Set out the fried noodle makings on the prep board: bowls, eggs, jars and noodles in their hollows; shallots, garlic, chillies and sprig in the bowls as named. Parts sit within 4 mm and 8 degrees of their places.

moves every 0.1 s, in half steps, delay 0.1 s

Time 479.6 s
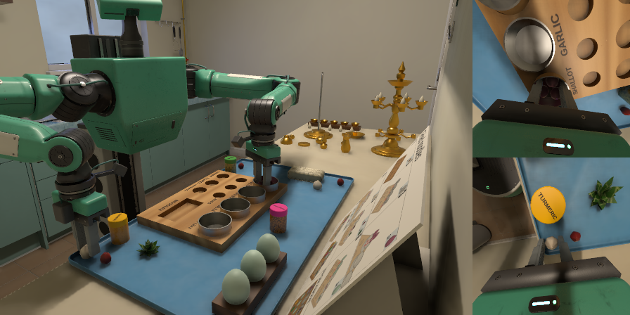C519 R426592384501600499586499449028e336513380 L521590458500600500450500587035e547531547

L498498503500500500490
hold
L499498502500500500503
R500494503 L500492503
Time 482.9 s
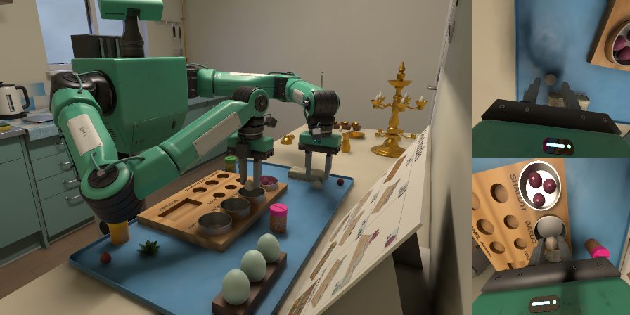C519 R511579437500600500586500449028e441560388 L563586466501600500413501550045e550528558

R499504502 L499502502
R497520500501498498500 L500514503
R497534500 L500526503
R497538500 L499530502
R499534502 L499526502
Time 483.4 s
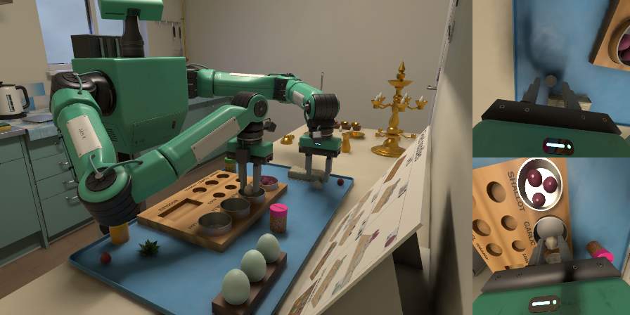C519 R511583437501600500586499450028e440562387 L563589466501600500413501550045e549530559

R499524502 L499516502500500500500
R499514502500500500500 L499508502
hold
R497500500500500500510 L499500502500500500480
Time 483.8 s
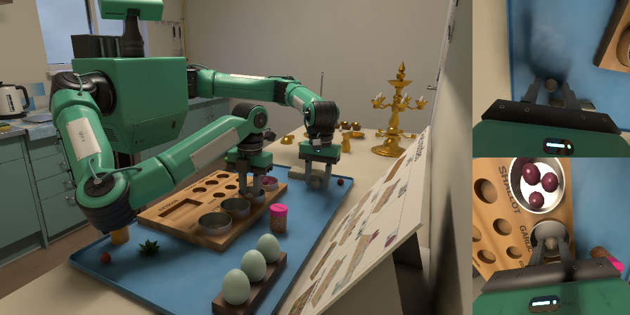C519 R511589437501600500586499450028e438564387 L563593466501600500413500550045e549532558

R497498500500500500504
hold
L497498500
R499492502
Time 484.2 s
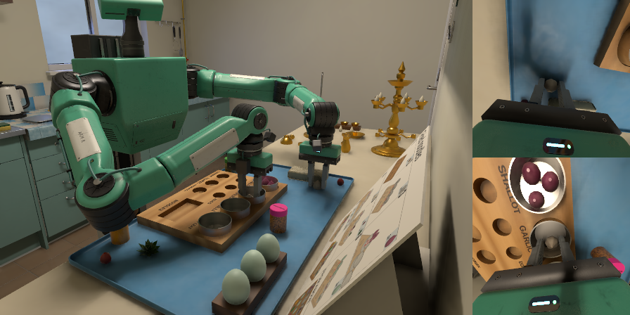C519 R511590437501600500586500450032e438564387 L563594466501600500413500550028e549532558

R499478502 L497498500500500500495
R499466502
R497456500
R490460493 L499492502
